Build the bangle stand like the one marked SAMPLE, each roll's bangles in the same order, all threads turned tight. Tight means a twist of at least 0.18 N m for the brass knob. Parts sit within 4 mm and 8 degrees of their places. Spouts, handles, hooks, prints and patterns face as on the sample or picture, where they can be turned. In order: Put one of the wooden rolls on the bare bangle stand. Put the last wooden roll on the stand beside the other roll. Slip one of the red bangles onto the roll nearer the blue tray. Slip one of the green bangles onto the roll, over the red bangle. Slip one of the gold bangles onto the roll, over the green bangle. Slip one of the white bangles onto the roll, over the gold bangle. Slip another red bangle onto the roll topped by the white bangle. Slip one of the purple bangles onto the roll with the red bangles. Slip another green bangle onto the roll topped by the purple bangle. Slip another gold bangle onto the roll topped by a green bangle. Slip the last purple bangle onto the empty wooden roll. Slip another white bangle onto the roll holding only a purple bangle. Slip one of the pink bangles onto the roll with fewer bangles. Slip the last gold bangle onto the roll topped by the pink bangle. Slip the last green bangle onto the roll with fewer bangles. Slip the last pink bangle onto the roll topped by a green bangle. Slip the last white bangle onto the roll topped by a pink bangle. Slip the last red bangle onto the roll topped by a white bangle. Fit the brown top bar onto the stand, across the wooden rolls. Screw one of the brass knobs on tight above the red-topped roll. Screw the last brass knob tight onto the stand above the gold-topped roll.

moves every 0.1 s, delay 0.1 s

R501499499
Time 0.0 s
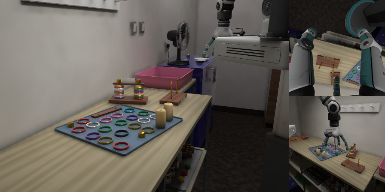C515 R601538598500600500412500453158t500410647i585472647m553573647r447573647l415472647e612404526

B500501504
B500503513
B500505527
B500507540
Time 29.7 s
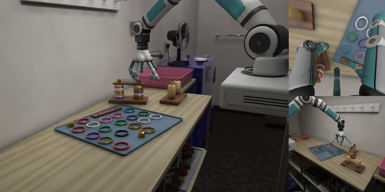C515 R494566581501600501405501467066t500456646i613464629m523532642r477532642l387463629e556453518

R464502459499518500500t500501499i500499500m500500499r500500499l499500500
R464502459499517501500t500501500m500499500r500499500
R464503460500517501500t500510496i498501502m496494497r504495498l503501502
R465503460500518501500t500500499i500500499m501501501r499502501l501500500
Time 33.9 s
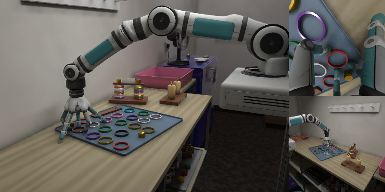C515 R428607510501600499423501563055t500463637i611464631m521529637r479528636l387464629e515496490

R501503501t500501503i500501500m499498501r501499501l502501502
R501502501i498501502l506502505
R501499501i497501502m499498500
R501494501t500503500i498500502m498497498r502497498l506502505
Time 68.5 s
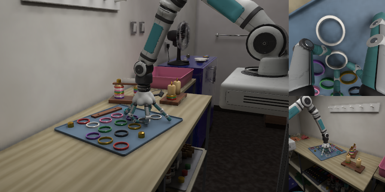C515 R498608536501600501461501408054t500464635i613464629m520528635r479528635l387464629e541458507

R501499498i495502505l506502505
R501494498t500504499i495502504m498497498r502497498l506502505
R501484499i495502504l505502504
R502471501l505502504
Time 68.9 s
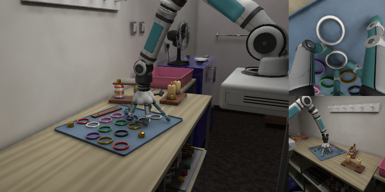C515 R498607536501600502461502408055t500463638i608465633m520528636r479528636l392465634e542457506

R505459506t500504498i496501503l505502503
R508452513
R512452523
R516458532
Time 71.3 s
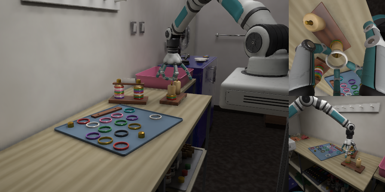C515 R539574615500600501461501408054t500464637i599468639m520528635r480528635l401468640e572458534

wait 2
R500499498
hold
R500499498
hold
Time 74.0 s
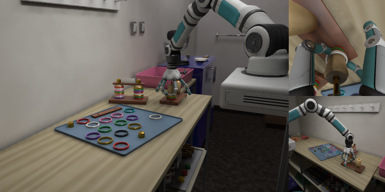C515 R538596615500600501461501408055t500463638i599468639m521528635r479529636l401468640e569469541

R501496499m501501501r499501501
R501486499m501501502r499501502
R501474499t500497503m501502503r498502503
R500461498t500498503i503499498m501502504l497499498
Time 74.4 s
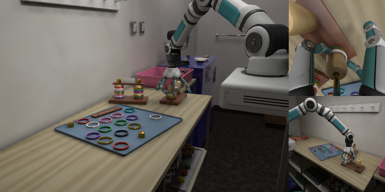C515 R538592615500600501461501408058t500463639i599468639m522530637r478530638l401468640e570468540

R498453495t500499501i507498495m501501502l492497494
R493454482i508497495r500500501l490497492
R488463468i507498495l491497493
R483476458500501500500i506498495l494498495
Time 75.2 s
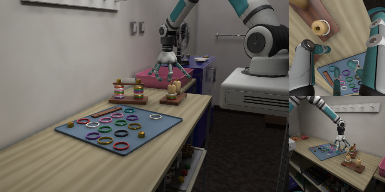C515 R527569590500600501458501409062t500461640i612463629m523531640r477531640l387463629e570446520

R480500450500503500500
R480500450500503500500
R481500450i500500499
R481501451499502500500
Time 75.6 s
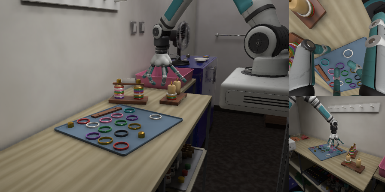C515 R518569568501600502454502411062t500461640i612463630m523531640r477531640l387464629e568440509

R480501451499503500500i501500499
R480502450499503501500
R481502450499503501500i502500498
R481502451500503500500t500501500i504499496
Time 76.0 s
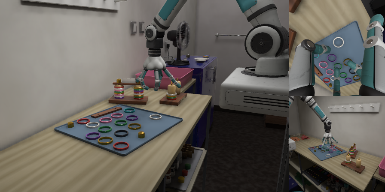C515 R509570546501600501451501413062t500461640i610464632m523531640r477531640l387464629e565437500

R480503451500502500500
R480505451499502500500i504499496
R481505451499503501500i504499496
R481505452499503501500
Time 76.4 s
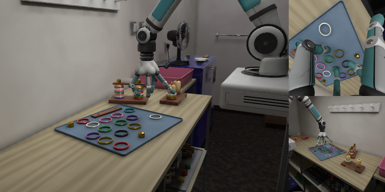C515 R500572525501600501448502415061t500462640i610464631m523531640r477531640l387464629e561436492

R481506452499502500500
R481508452499502500500
R481510452499503501500
R481511452500503501500
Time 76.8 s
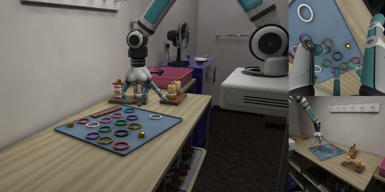C515 R491576504501600501444502417061t500462640i611464631m523531640r477531640l387464629e556437484

R481513453500503500500
R482516454499502500500
R483520456499502501500
R485526461
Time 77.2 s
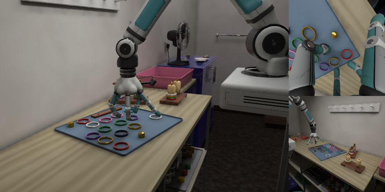C515 R482582484501600501441502419061t500462640i611464631m523531640r477531640l387464629e548441476

R487530468
R492530479
R497525489
R500517497
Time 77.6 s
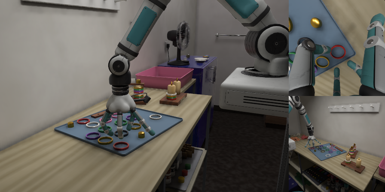C515 R477595471501600501440502420061t500462640i611464631m523531640r477531640l387464629e538449470

R501510500
R501504501
hold
R501499500
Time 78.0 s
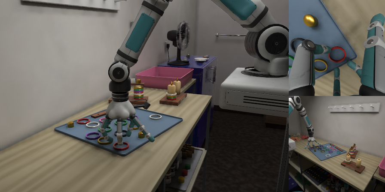C515 R476600471500600501440501420061t500462640i611464631m523531640r477531640l387464629e534453470

hold
hold
hold
R502499502
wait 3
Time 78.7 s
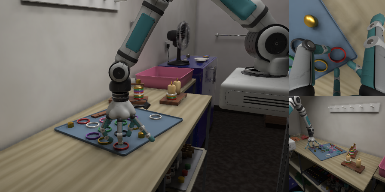C515 R477600471500600501440501420061t500462640i611464631m523531640r477531640l387464629e534453470

R501504500
R500510500
R500513501
R501512501
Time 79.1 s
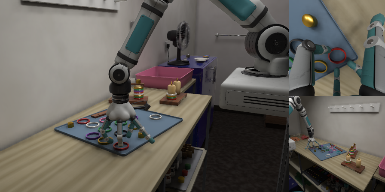C515 R476602471500600501440501420061t500462640i611464631m523531640r477531640l387464629e533454470

R501510500500501500500
R502508500
R501504500
hold
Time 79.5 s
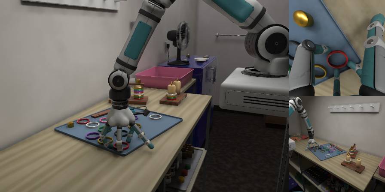C515 R476606471501600501440501420061t500462640i611464631m523531640r477531640l387464629e530457470

hold
R502504501t500504496i502499498m497497496r502497496
R502505501t500507493m496496494r504494493
R502505501t500505494m496496494r503495494
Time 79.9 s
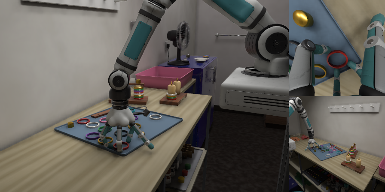C515 R476607471500600501440501420060t500462639i611464631m523530639r478531639l387464629e530458470

R501504500t500503499m499500500r500500501
R501503499t500502503i499500500m499499502r501499502l502500502
R501502499i497501502m499499502l504501504
R501499499i497501503l505502504
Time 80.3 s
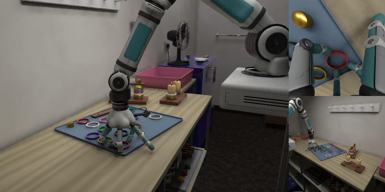C515 R476608472501600502440502420055t500463636i611464631m521528636r479528636l388464630e530458470

R501494499i498501501l505502504
R501484500t500505498m498497498r502498498
R502473502
R505461509
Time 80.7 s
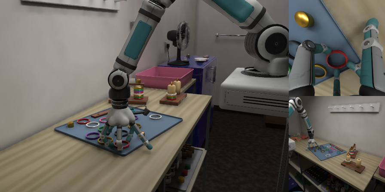C515 R476605471501600501440502420055t500464639i604466637m521528637r479528637l397467638e531456470

R509454517
R513456527
R515462534
R517468540
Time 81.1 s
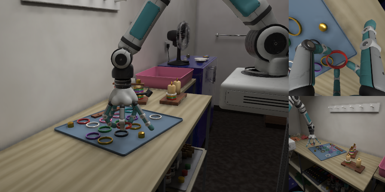C515 R479587478500600501440501420054t500464638i602467639m521528636r479528636l398467639e543445473

R519473544i504499497m499497498l496499497
R520478546
R521481547
R522484548
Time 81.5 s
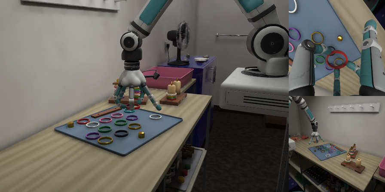C515 R487575496500600501440501420054t500464638i603467638m521528636r480528636l397467638e554437480

R522486548
R521488549
R521490549
R522491549
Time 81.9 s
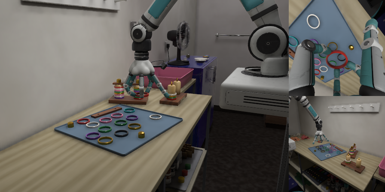C515 R496569517500600501440501420054t500464638i604467637m521528636r480528636l397467637e562434487

R522492550
R522493550
R522494549
R521494549
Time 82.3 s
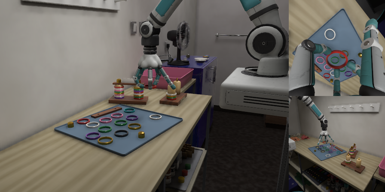C515 R506566539500600500440501420054t500464638i604467637m521528636r480528636l396467637e566434494

R522496549
R522497550
R522496550t500504498m499498500r501497499
R522497549
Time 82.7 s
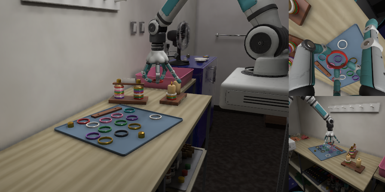C515 R515564560500600500440501420054t500464638i604467637m521528636r480528636l396467637e568437503

R522497549
R522498549
R522499550
R521500549
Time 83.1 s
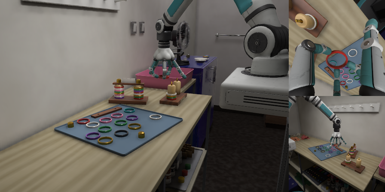C515 R524563582500600500440501420055t500464637i604467637m521528636r480528636l396467637e570441513

R521501549
R521504548
R521508546
R517514536
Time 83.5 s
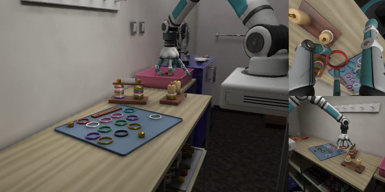C515 R533564603501600500440501420055t500464637i604467637m521528636r480528636l396467637e572449525

R511519524
R505517511
R502512503
R501505499
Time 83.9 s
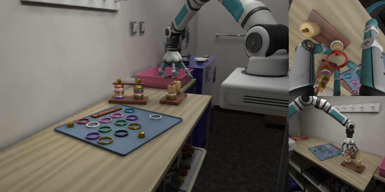C515 R539572615501600500440501420055t500464637i604467637m521528636r480528636l396467637e573458533

hold
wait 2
R500499499
hold
R499499498
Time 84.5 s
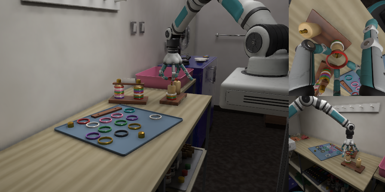C515 R539574615501600501440501420055t500464637i604467637m521528636r480528636l396467637e573458534

Rm498498498r501498499
hold
hold
hold
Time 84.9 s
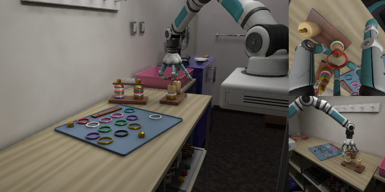C515 R538574615501600501440501420055t500464637i604467637m521528636r479528636l396467637e572458534

hold
hold
R500508498
R500518498
R500526499
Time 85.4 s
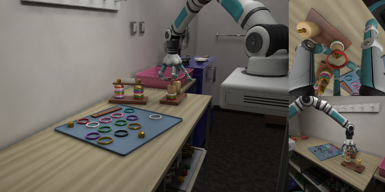C515 R538576615501600501440501420055t500464637i604467637m521528635r479528636l396467637e572459534

R500528499
R500529499
R500525499
R501518499
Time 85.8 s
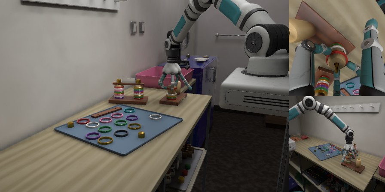C515 R538589615501600501440501420055t500464637i604467637m521528635r479528636l396467637e570465538

R501511499
R501505499
hold
hold
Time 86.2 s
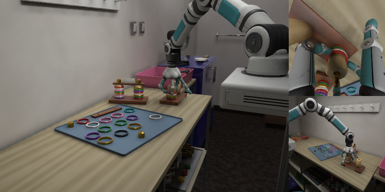C515 R538593615501600501440501420055t500464637i604467637m521528635r479528636l396467637e570468540

hold
R500500499t500502499i501499499m499499500r501499500l499499499
Rt500501500i501500500m500499500r500499500l499500500
Rt500499501m500500501r500500501
R501496499m501501501r499501501
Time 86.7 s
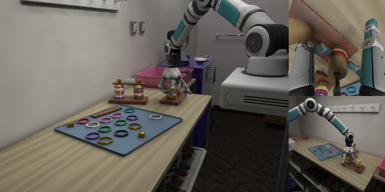C515 R538594615501600501440501420055t500464637i603467637m521529636r479529636l397467638e569468540

R501486499t500500501i500500501m501501502r499501502l500500501
R500473498t500499501i498500502m501502502r499502502l502500502
R498460495t500498503i499500501m501502503r499502503l501500501
R494453491t500499502i504498497m501502503l496498496
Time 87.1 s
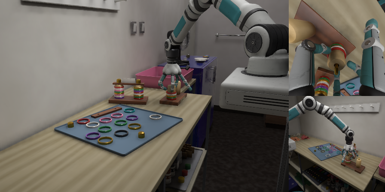C515 R538586614501600501440501420059t500462639i603467638m522530638r478531639l397467638e570465538

R485458479i507498494l493498494
R476470467499501500500t500499500i507497493m500500501l496499496
R469482459i507498494l496499496
R467491456500502500500i507498494
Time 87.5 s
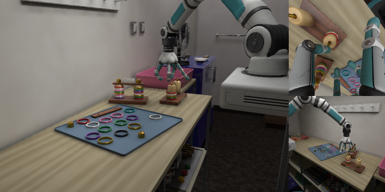C515 R530570604500600501439501421062t500461641i607465635m523532641r477532641l395466637e570454529

R467496456500502500500
R467498456500502500500t500501500
R467500456499502500500l490496491
R467502456499502500500
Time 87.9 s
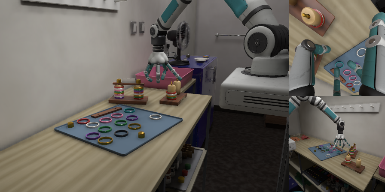C515 R515569586501600501437502423062t500461641i613464629m523532641r477532641l396466637e565448519

R468505457500502501500l492497493
R468507457500502501500l498499498
R468511458
R469516458499502500500
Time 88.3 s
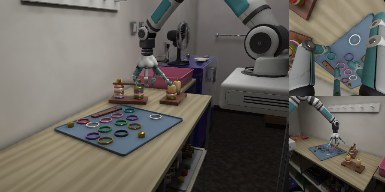C515 R500572567501600501434501425062t500461641i613464629m523532641r477532641l387463629e558446511

R471521461
R473527464500502501500
R478535471500502501500
R484539478
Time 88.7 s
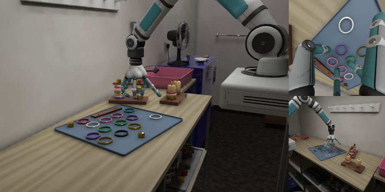C515 R487583551501600501432501427062t500461641i613464629m523532641r477532641l388463629e549450507

R491536487
R497529494
R500520498
R501511500
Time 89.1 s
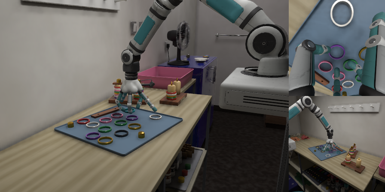C515 R483597546501600501432501427062t500461641i613464629m523532641r477532641l388463629e541458508

R501504500
hold
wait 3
R501499501
R502499502
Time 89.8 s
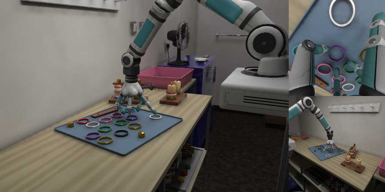C515 R483600546500600501432501427062t500461641i613464629m523532641r477532641l388463629e540460508

hold
hold
R501499500500501500500
hold
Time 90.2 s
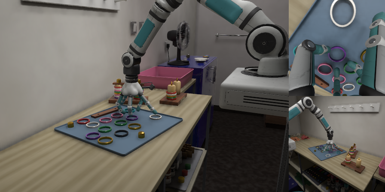C515 R484600546500600501432501427062t500461641i613464629m523532641r477532641l388463629e540460509

R501500500
R501505500
R501510500
R501512500
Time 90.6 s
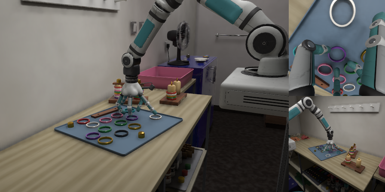C515 R484600546501600501431501427062t500461641i613464629m523532641r477532641l388463629e539461509

R501511500
R501510500
R501509500
hold
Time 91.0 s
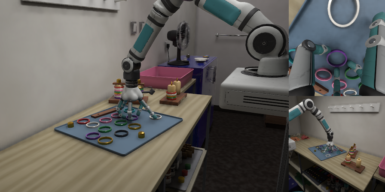C515 R484606546501600501431501427062t500461641i613464629m523532641r477532641l388463629e538464510

hold
R501504500t500502498m498498498r501498498
R501506500t500505494m496495494r503495494
R502507500t500509493m494493493r505493493
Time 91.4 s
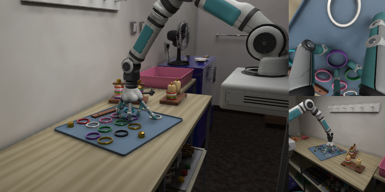C515 R483606546500600501431501427062t500461640i613464629m523531640r477531640l388463629e537465510

R501506500t500508495m497496495r503496495
Rt500503501m500500501r500500501
Rt500502503i497501502m499499501r501499501l502501502
R499498498i495501504l504502504
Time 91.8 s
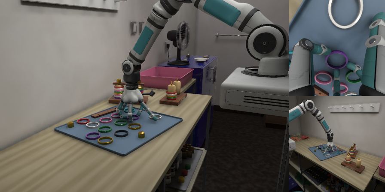C515 R484608547501600502431502427055t500463635i613464629m520528635r480528635l388463629e537466511

R500494498t500505500i495501505m498497498r502498498l505502505
R500484499t500505498i494502505
R502472501i494502505l503501503
R506459505
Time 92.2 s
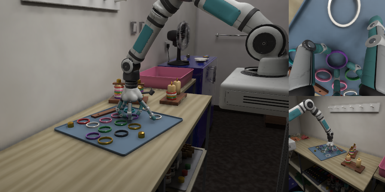C515 R483605546501600501431501427054t500464638i607465634m520528635r480528635l392465634e538464510

R511452511t500504498i496501503
R517452520
R522457527
R526464533
